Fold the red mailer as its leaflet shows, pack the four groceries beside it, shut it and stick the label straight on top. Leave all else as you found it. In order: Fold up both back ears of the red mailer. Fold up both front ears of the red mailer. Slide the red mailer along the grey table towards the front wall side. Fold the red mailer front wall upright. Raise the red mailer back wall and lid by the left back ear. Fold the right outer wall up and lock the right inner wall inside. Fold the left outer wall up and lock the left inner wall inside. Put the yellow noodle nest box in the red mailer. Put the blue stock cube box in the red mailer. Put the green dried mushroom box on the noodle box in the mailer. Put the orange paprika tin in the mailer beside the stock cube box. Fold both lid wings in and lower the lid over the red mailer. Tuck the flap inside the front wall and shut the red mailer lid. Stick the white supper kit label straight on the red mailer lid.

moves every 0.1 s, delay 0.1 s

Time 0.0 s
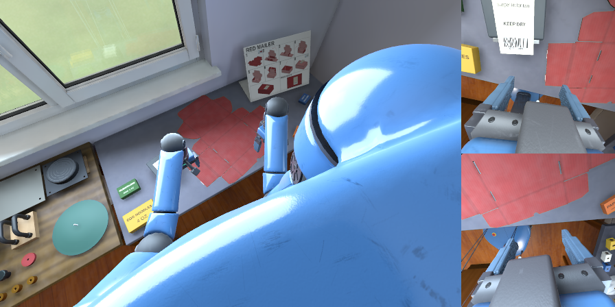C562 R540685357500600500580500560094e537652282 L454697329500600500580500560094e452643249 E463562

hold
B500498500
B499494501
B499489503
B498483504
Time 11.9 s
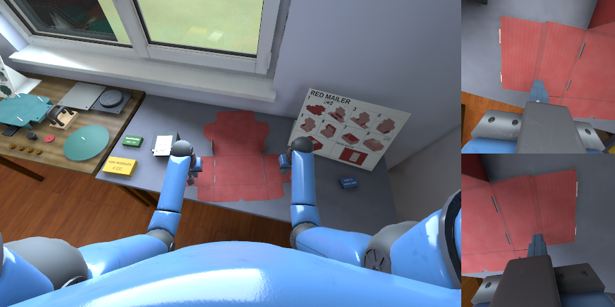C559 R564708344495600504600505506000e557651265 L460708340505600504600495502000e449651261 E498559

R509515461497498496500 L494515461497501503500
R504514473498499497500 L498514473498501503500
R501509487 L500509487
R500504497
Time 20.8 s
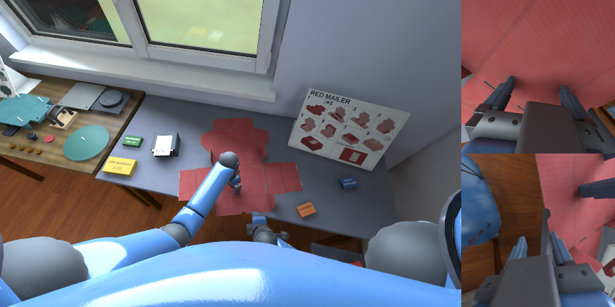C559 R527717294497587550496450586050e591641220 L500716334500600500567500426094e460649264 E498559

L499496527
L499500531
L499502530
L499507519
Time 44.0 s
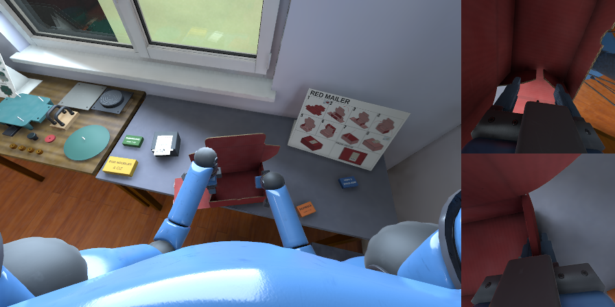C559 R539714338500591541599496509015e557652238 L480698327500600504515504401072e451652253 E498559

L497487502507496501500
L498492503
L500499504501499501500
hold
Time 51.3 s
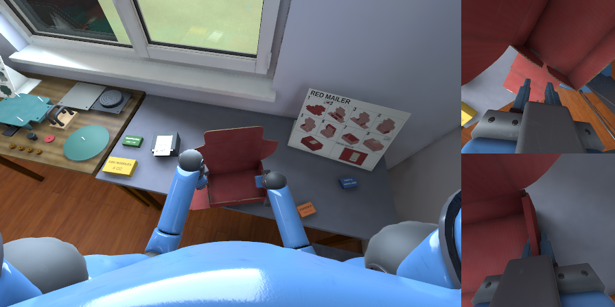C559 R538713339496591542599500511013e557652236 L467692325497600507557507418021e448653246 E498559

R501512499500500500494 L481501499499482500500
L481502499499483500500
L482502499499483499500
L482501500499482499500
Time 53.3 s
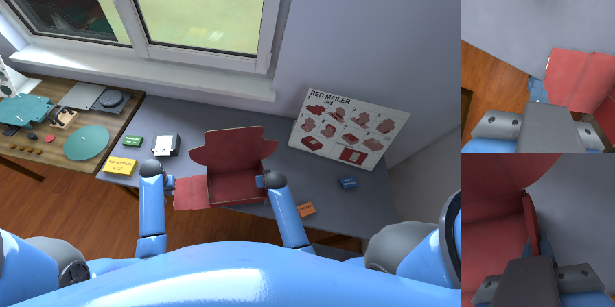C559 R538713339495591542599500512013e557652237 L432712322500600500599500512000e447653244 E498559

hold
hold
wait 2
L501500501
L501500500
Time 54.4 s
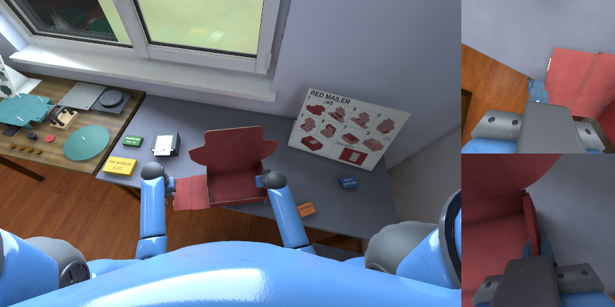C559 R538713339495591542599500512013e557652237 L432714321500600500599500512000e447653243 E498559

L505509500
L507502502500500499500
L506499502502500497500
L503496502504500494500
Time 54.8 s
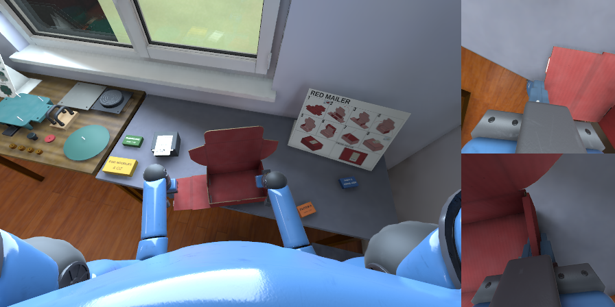C559 R538713339495591542599500512013e557652237 L434717321500600501599500513000e447653242 E498559

L503491502507501489500
R500512499500500500500 L504485502508501485500
L506482502507501483500
L509481502505502482500
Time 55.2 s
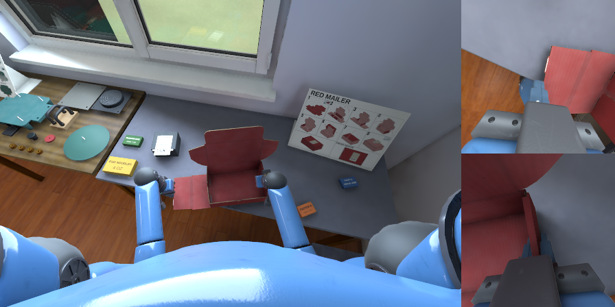C559 R539713339496591542599499512013e557652237 L435713321515598509598484511000e448653239 E498559

L513481503505502482500
L517482503504502482500
L522484504503503482500
L526488504503503482500
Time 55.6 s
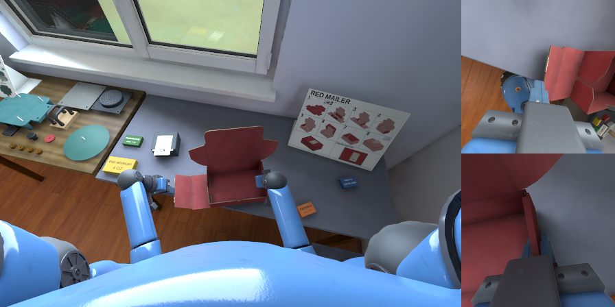C559 R539713339496591542599499512013e557652237 L439705322540590516591459507000e449653240 E498559

L527497505502503482500
L525506504502502482500
L519513504502502484500
L513519503501502488500
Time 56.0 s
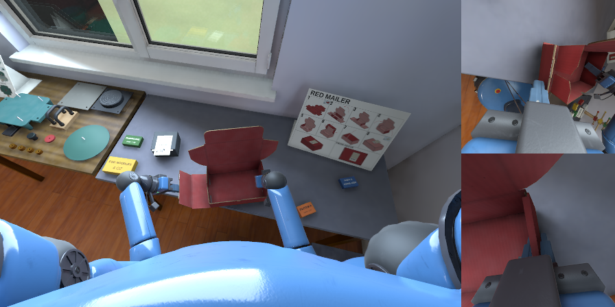C559 R538713339496591542599499512013e557652237 L450703323565574518575434501000e447653242 E498559

L508519502501501493500
L505517502500500498540
L503510501499500500540
L503502501499500501540
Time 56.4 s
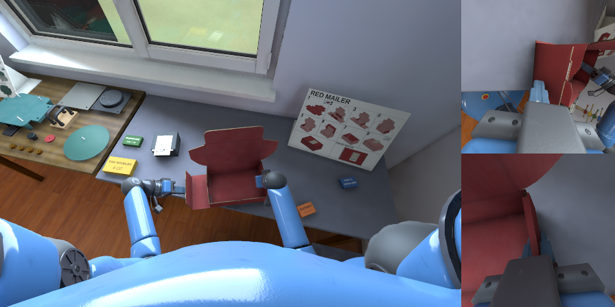C559 R538713339496591542599499512013e557652237 L453710324572567518569427500000e446653244 E498559

L503497501500500501540
L505494501500501500540
L508493501499501500538
L512491501
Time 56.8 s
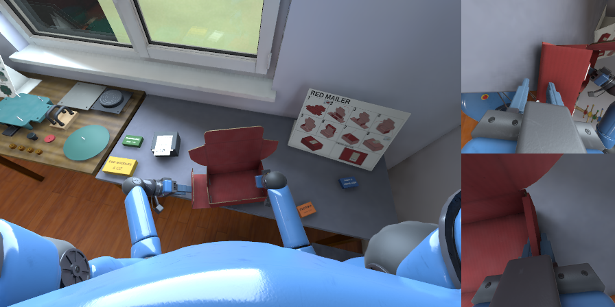C559 R538713339495591542599499512013e557652237 L454708324572567518568427500052e447653243 E498559

L519489502
L525488503500500501500
L528486504500500503500
L530486504499500505500
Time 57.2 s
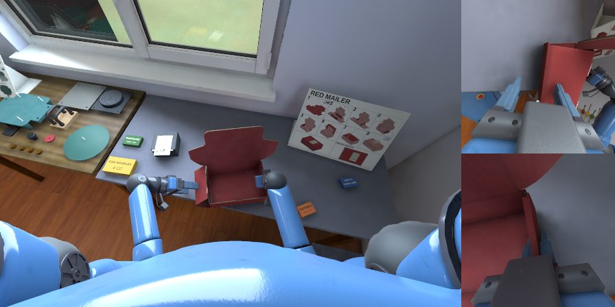C559 R538713339495591542599499512013e557652237 L462703325571568518569428500068e448653240 E498559

L528489504500500508500
L523493503500499511500
L520497503500498513500
L520499503500498515500
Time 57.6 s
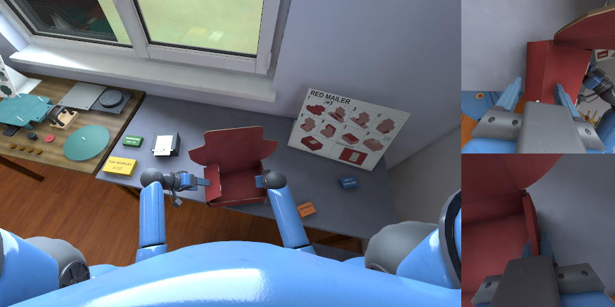C559 R538713339495591542599499512013e557652237 L473698326561577519578438502068e448653236 E498559

L518501504501498516500
L517502504501498516500
L516503504501497517500
L515503504502497516500
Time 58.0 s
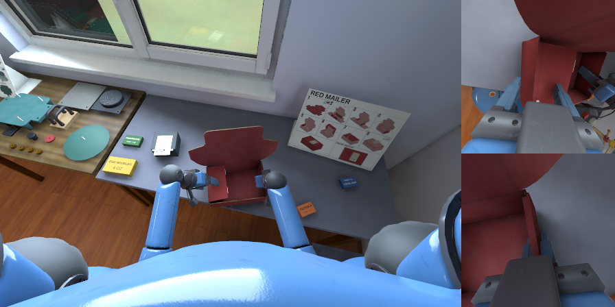C559 R538713339495591542599499512013e557652237 L481698327540589521591458504068e446653236 E498559

L510503503502498510500
hold
L501501502
hold
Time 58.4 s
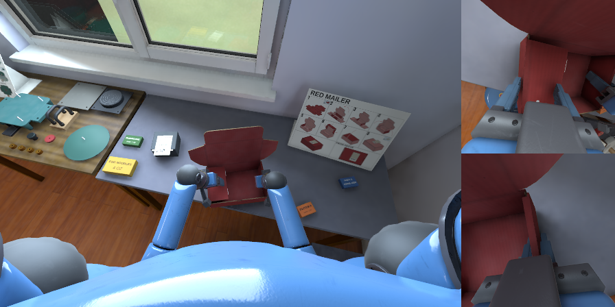C559 R538713339495591542599499512013e557652237 L484699327528593524595470505068e445653237 E498559

L501502503500500501500
L500507505500498508500
L499512508501496515492
L497515508503495517500
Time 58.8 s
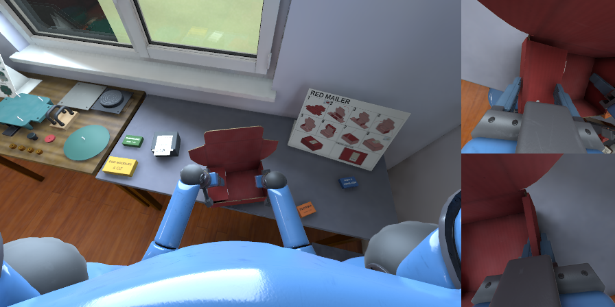C559 R538713339495591542599499512013e557652237 L484701328520595525597478507068e446653238 E498559

L495517507505495516482
L494522506506497513500
L494525506506497509481
L494523505505498505500
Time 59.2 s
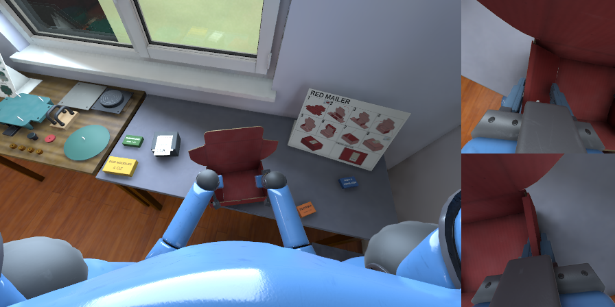C559 R539714340496591542599499512013e557653238 L481708331495594534599500513046e446653242 E498559

R500512499 L494518505504499504490
L491508505504498504460
L491506504504498503490
L493506504503498503490
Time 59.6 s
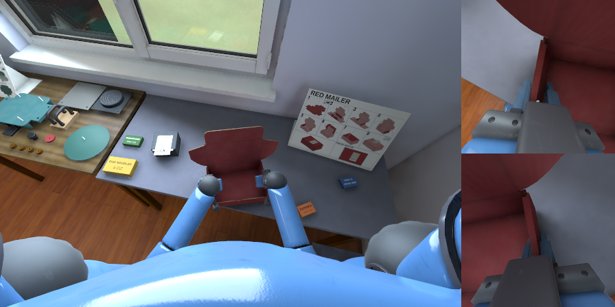C559 R539713340495591542599499512013e557652238 L478711331494592539599501513024e445653239 E498559

L495506503502498505490
L497506503502498506490
L497504502501498505490
L497504502501498505490
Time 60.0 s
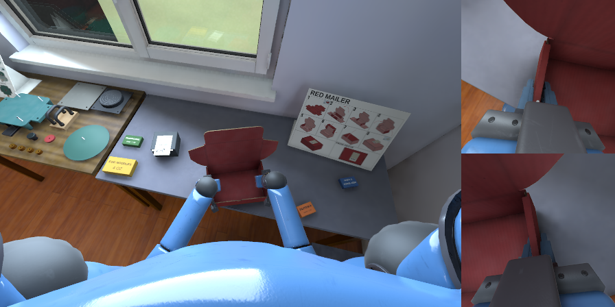C559 R538713339496591542599499512013e557652237 L477711331494592540599501514020e445653238 E498559

L498504502501498505490
L498504502501498505490
L498504502501498506491
L499504502501498506492
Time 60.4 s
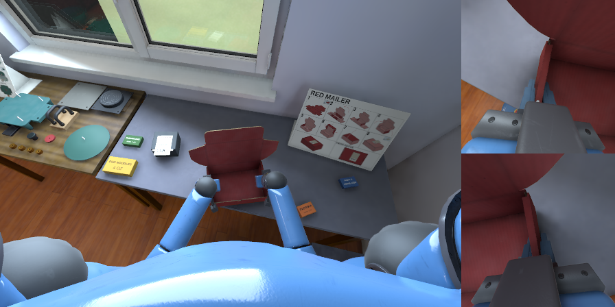C559 R539713339496591542599499512013e557652237 L477711331494592540599501514015e445653237 E498559

L499504502501498505492
L499504502501498505492
hold
hold
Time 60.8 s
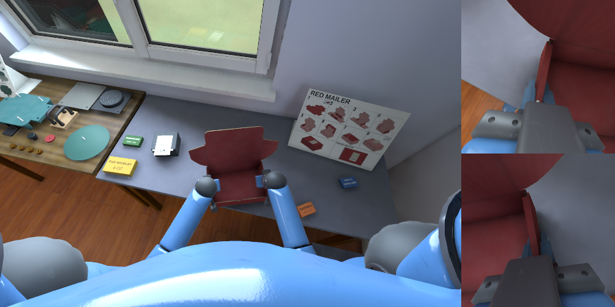C559 R539713339496591542599499512013e557652237 L477711331493592540599501514014e444653237 E498559

hold
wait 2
L501504503501498504521
hold
hold
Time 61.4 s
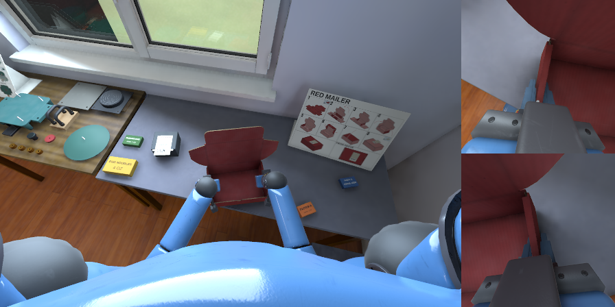C559 R539713339496591542599499512013e557652237 L476711331493591540599502513013e445653238 E498559

hold
hold
hold
L498500500501500504500
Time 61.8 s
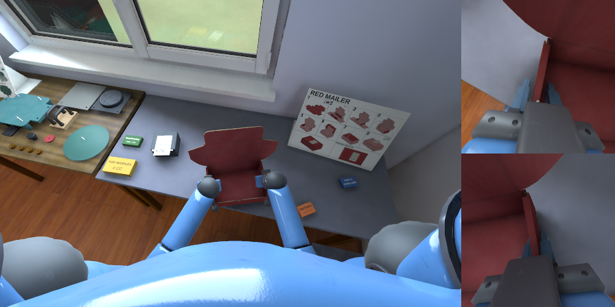C559 R538713339495591542599499512013e557652237 L476712331490591540599505515034e444653238 E498559

L497500499501501509500
L496499499501501512466
L496499499502502513500
L497500499502502510500
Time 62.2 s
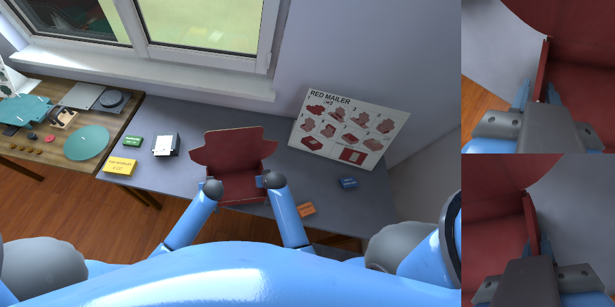C559 R538713339496591542599499512013e557652237 L475712331478588543597518514034e445653239 E498559

hold
L499501502500499502500
hold
hold
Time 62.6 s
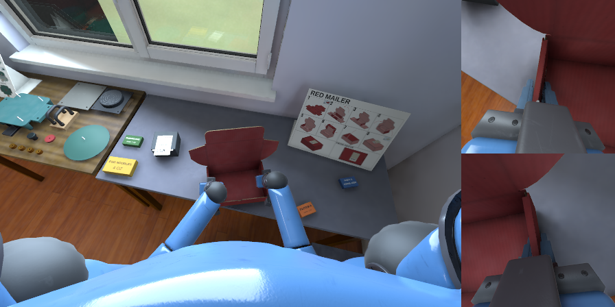C559 R539713339495591542599500512013e557652237 L475711331477587544597520512022e445653239 E498559

hold
L498505501499499506510
L498507501499499507505
L498510501
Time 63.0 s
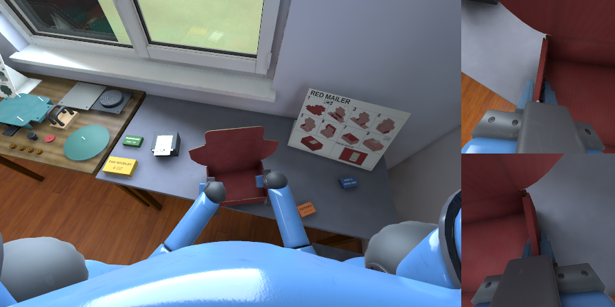C559 R539713339495591542599500512013e557652237 L475711331479587545598518512021e444653238 E498559

L498513501
L498516501
L498514502
L499516502
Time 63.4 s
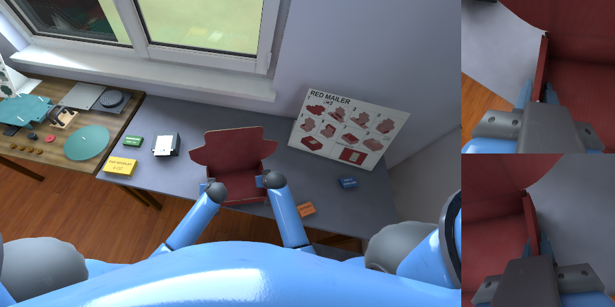C559 R538714340496591542599499512013e557652238 L475713331476586544597522512027e445653240 E498559

L499518502
hold
hold
hold
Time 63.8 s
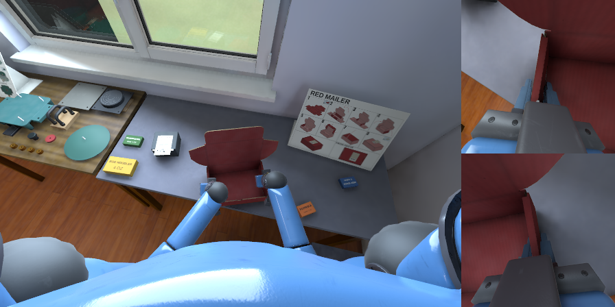C559 R539714340496591542599499512013e557653238 L475714331475587543597523511027e446653241 E498559

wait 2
R500512499500501500517 L499512503502499502511
L499505503
R500508499 L499487503
R501501499 L500466503
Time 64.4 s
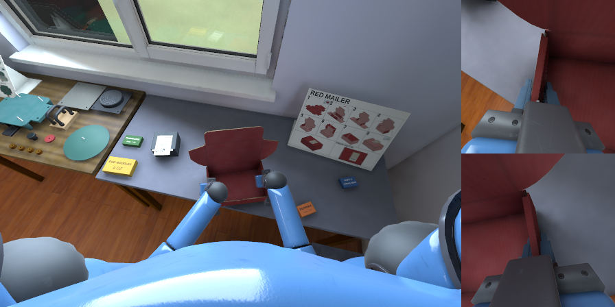C559 R538714338496591541599499512027e557652237 L474711330474587543597523512038e445653239 E498559

R501482500 L500453502
R500463500 L496453500501498501540
R499454499501500500500 L480463501501493499540
R503457499500500500540 L462475504502487497540
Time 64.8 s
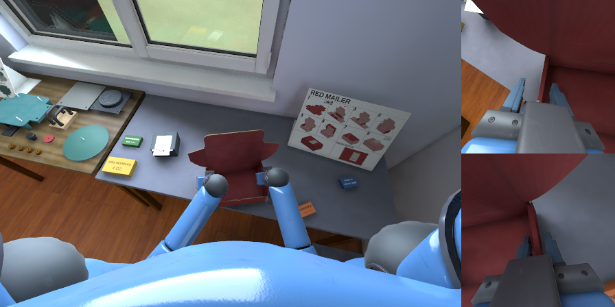C559 R538700338496591542599499512030e557652235 L471692330472586543596523517067e444653239 E498559

R523470500499500500540 L452484505502484496527
R544485500497500500540 L450489506502483495500
R554494499496500500533 L450492507502483495500
R556498500496500500500 L450495507501483495500
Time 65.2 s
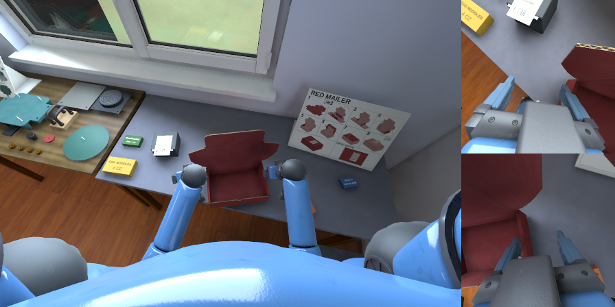C559 R554691337495592539599500512088e554652236 L450687333468587538590515540094e445653236 E498559

R556501500496500500500 L450499507501483495500
R555503500496499499500 L449501508501483495500
R555505500496499499500 L449504509501483495500
R556506499496500499500 L449506510500483495500
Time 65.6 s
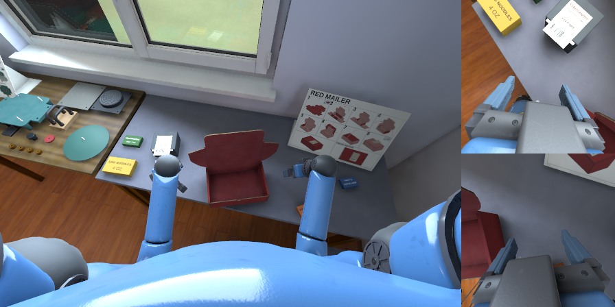C559 R578692337494594533599501513092e554653245 L427687336467589530578508562094e447653241 E498559

R556507499496500499500 L450508511500484496500
R556508499495499499500 L451509512500484496500
R555509499495499499500 L451509512500484495500
R555508499496500498500 L451509513500484495500
